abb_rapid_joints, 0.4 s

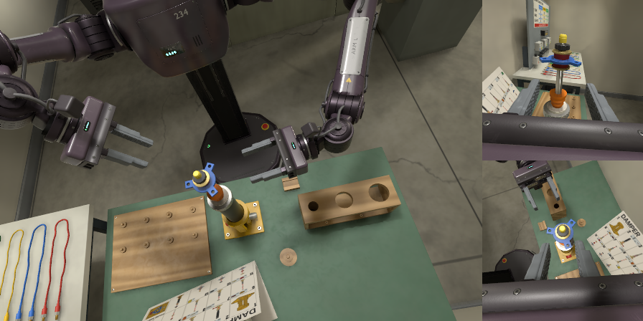R joints 135 42 -101 90 -71 43 -95, 527 -97 1316, 21 54 -82, 93 -36 0, 34. L joints 93 56 -116 91 22 55 -91, 545 84 1145, 0 -100 -3, -100 0 0, 64. Torso joints 766. Base. Camera 820 118 1745, -44 -8 -89, 25 94 -21
T_ROB_R: MoveAbsJ [134.8,42.3,-100.5,90.1,-70.8,42.5,-94.6], vmax, fine, tool0;
T_ROB_R: g_MoveTo 34.1;
T_ROB_L: MoveAbsJ [93.1,56.4,-115.7,91.4,21.6,55.2,-90.8], vmax, fine, tool0;
T_ROB_L: g_MoveTo 63.5;
Set_torso [766.0];
Set_base [0.0,0.0,0.0];

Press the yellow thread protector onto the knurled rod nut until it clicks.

T_ROB_R: MoveAbsJ [134.8,42.3,-100.6,90.1,-70.8,42.5,-94.6], vmax, fine, tool0;
T_ROB_L: MoveAbsJ [93.2,57.3,-115.5,91.1,21.6,56.6,-90.5], vmax, fine, tool0;
Set_base [0.0,0.1,0.0];
